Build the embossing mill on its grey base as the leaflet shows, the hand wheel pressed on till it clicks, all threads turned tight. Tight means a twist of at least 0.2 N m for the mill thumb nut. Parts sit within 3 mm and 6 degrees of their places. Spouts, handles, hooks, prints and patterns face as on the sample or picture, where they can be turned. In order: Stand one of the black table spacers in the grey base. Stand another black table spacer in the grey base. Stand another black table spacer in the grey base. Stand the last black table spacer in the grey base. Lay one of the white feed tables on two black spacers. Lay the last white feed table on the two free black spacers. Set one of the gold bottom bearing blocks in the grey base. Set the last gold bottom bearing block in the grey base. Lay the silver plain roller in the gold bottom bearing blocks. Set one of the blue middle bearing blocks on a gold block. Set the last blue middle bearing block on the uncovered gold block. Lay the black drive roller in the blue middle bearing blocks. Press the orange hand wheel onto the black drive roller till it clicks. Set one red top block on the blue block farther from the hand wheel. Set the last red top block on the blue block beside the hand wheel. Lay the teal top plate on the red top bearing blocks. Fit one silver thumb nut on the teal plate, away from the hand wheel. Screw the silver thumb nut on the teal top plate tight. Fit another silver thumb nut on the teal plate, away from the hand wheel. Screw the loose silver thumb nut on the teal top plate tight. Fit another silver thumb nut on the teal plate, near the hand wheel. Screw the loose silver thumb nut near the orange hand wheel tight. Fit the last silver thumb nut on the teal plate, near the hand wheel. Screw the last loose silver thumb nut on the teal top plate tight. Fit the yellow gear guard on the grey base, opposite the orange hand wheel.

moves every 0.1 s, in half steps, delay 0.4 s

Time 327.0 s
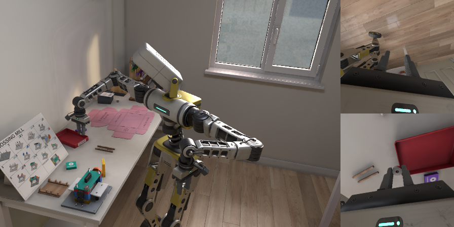C527 R376759657500600500411500546024e421681708 L527726499499600501430500429040e597681517

R522486398500488500500
R522486400498488500500
R524488400498488500500e457498426
R522488398498488500500
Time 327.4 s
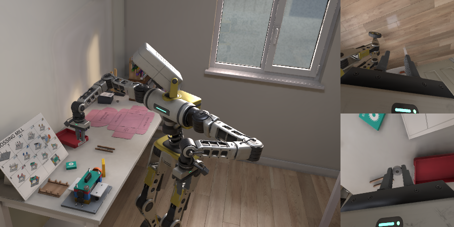C527 R381756634501600500407501538024e411682697 L527726499499600501430500429040e597681517

R520486397500488500500
R524486400500490500500
R524486400500490500500
R522486400498488500500
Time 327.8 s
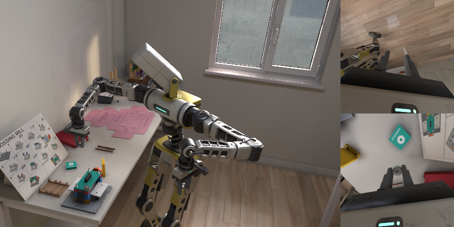C527 R386753612501600500404501529024e401683680 L527726499499600501430500429040e597681517

R522488398498488500500
R522488398500488502500e497494401
R522486398500488502500e505492402
R522486400498488500500e512494401
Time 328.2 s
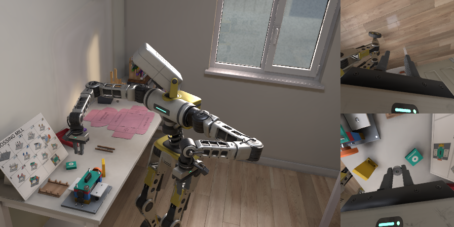C527 R391750589501600500402501521024e396683660 L527726499499600501430500429040e597681517

R524488400498488500500
R522486400500488500500
R522486400500488500500
R521492404498488500500
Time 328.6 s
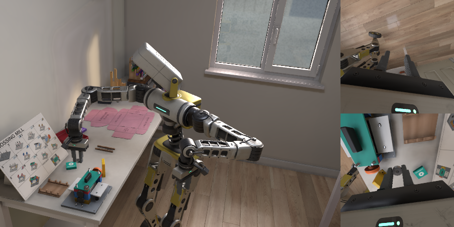C527 R396747566501600500401501512024e397682638 L527726499499600501430500429040e597681517

R520496414498490502500
R514506433500492502500
R511514453
R504516474498498500500
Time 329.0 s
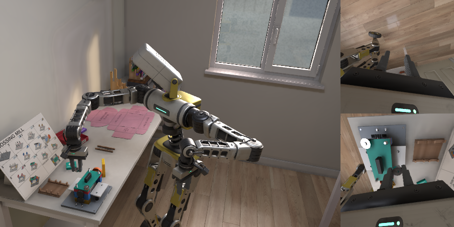C527 R400745547501600500400501503024e403683621 L527726499499600501430500429040e597681516

R501512488
R498508498
hold
hold
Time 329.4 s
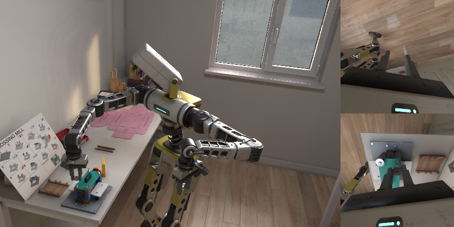C527 R403746533501600500400501498024e413684605 L527726499499600501430500429040e597681516

R500500500
hold
hold
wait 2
R500502500502498502500
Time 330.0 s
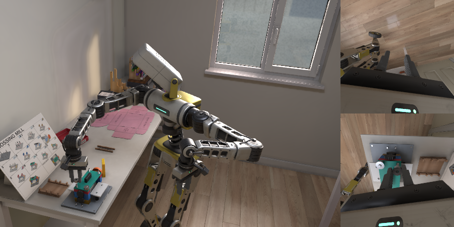C527 R403748533501600500400501498024e414686604 L527726499499600501430500429040e597681516

R498506498
R498508498
R498510500
R500512500
R500512500
R500510498
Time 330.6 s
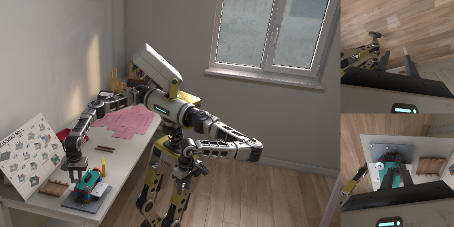C527 R403749532500600501400500497024e414686603 L527726499499600501430500429040e597681516

R500508500
R500504500
hold
hold
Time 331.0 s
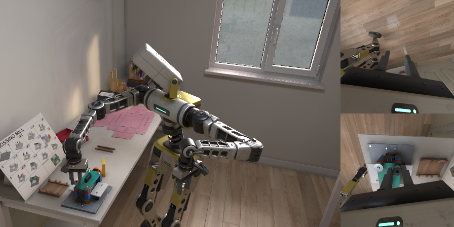C527 R403751532500600501400500497024e415688603 L527726499499600501430500429040e597681516

R500504500
R500510500
R500514500
R500512498498506500500e500498500
R500506498498540502500
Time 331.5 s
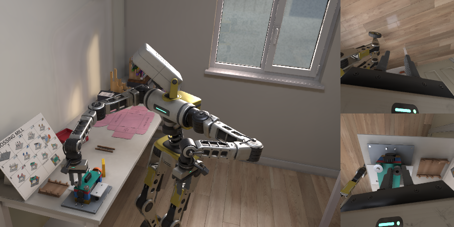C527 R403752532500600500400500497024e415688603 L527726499499600501430500429040e597681516

R500504498500578500500
R500504498500596500500
R500504498500600502500
R500504498500602502500e502498498
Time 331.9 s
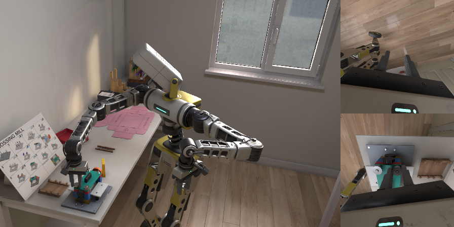C527 R403754532500600500401500510024e415688603 L527725499499600501430500429040e597681516

R500504498500602502500
R500504498500600502500
R502504498500600502500
R502504498500600500500e502498496
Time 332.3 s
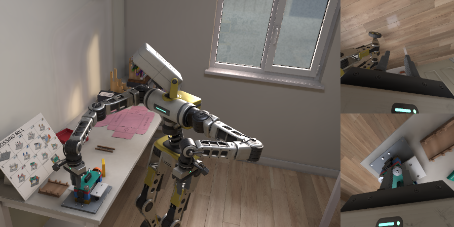C527 R403754532500600500427499568024e415689602 L527726499499600501430500429040e597681517

R502504498500600500500
R502504498500600500500
R502504496500600500500
R502504496500600500500e502498496
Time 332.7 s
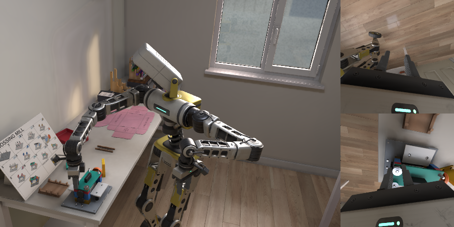C527 R403754533499600501503499600024e416688602 L527725499499600501430500429040e597681517

R502504496500600500500
R502504496500600502500
R500504496500594500510
R500504496500560500509
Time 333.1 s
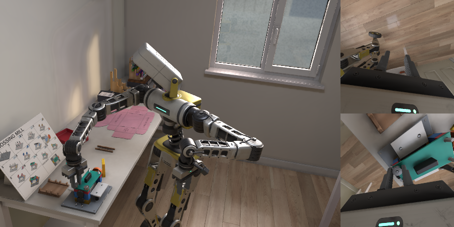C527 R403754533500600501564499577024e416689602 L527726499499600501430500429040e597681517

hold
hold
R500498500500494500500
R500500500500454500500
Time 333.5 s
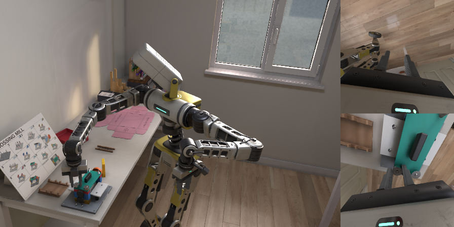C527 R403755532501600501599499515033e416689602 L527726499499600501430500429040e597681516

R500500500500412500500e500494500
R500500502500396500500
R500498500500392500500
R500502500500392498500
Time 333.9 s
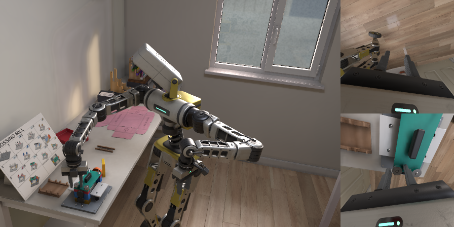C527 R403755532500600501596499529033e416689601 L527726499499600501430500429040e597681516

R500500500500392498500e498500502
R498500500500392500500
R498500500500392500500
R500500500500392498500e500498500
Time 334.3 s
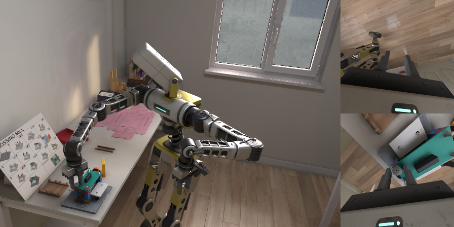C527 R403755532500600501545499589033e416689602 L527726499499600501430500429040e597681517

R500500500500392498500
R500500498500392500500
R502502500500392500500
R502500500500392500500e496496502
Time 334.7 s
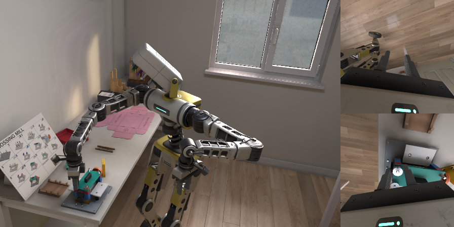C527 R403755532499600501465499594033e416689602 L527725499499600501430500429040e597681517

R500500500500390498500
R498498498500390498500
R500500500500392500500
R502502500500392500500e502496500
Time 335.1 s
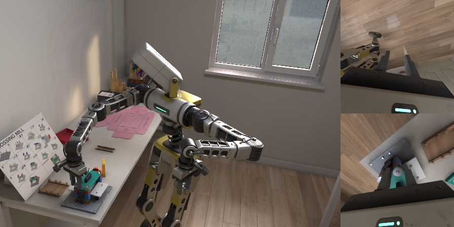C527 R403755532499600500412499547033e415689602 L527726499499600501430500429040e597680517

R500500500500392500500
R500500500500392500500
R500502500500392500500
R500500500500392498500
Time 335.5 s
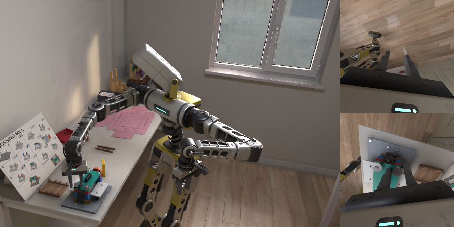C527 R403755532500600500406500467033e415689603 L527726499499600501430500429040e597681516

R500500500500392498500e502496498
R500500500500392500500
R500498500500392500500
R500500500500392500500
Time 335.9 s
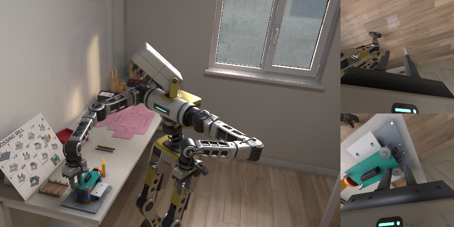C527 R403755532501600500470500405033e416690602 L527726499499600501430500429040e597680517

R500500500500392500500e500496500
R500500500500390498500
R500498500500398498500
R500500502500438500500
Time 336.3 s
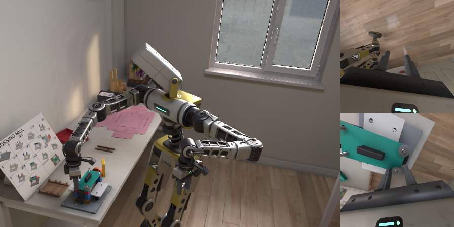C527 R403755532501600501550500413033e416689602 L527726499499600501430500429040e597681517

hold
hold
R500500498500500500500
hold
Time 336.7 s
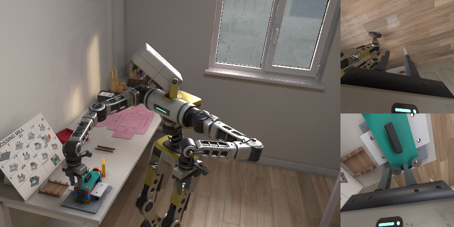C527 R403755532501600501592500462033e416689601 L527726499499600501430500429040e597681517

R500500500
R500500500500500500480
hold
R500500500
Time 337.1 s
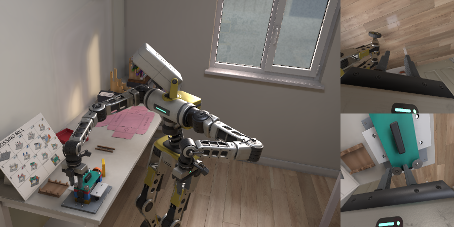C527 R403755532500600501594500465033e416689601 L527726499499600501430500429040e597681517

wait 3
R502500500498508500500
R502500500500546500500
R502500500500586500500e500496498
R502500500500604500500
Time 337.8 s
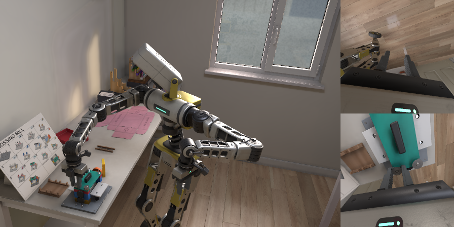C527 R403755532500600502594500465024e416689602 L527726499499600501430500429040e597681516

R502500500500608500500
R502500498500610502500
R502500498502610502500e504496496
R502500498502608502500
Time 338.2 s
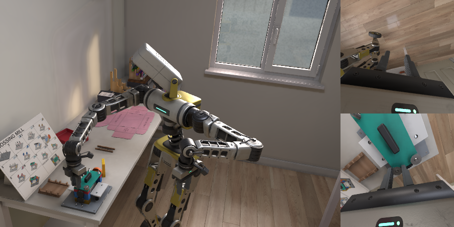C527 R403755532500600501577500436024e416689602 L527726499499600501430500429040e597681516

R502500498500608502500
R502500496500608500500
R502500496500608500500e504496496
R502500496500610502500
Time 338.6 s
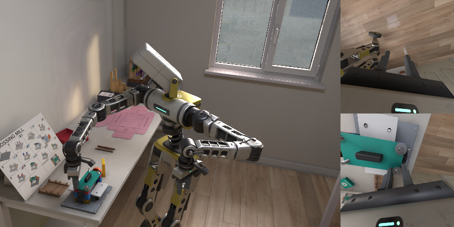C527 R402755533500600501494501400024e416689602 L527725499499600501430500429040e597681517

R502500496500610502500
R502500496500608502500
R501500494500608502500e502496498
R501500494500610502500
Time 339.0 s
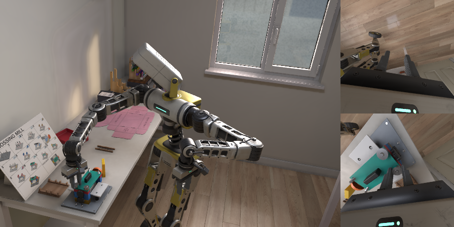C527 R403755533500600502430501428024e416689602 L527725499499600501430500429040e597680517

R501500494500610504500
R500500496500608504500
R500502496498608502500e500496500
R500502498498608502500
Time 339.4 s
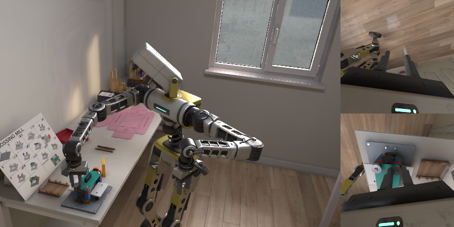C527 R403755533501600502401500514024e416689601 L527726499499600501430500429040e597682516

R500502498500608502500
R500502498500608502500
R500502498500608502500
R500502498502610502500e502498496
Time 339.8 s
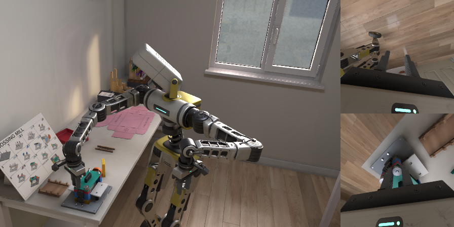C527 R403755533501600502443499582023e416688601 L527725499499600501430500429040e597680517

R500502498502610502500
R500502498500608502500
R500502498500608502500e500496500
R500502498500608502500
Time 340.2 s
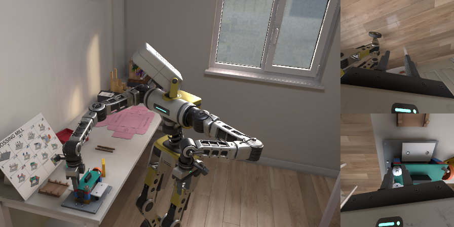C527 R403755533501600501522498598023e416689602 L527726499499600501430500429040e597681517

R500502496500600502510
R500502496500562502500
R500502498500522500500
R498500502500504500500
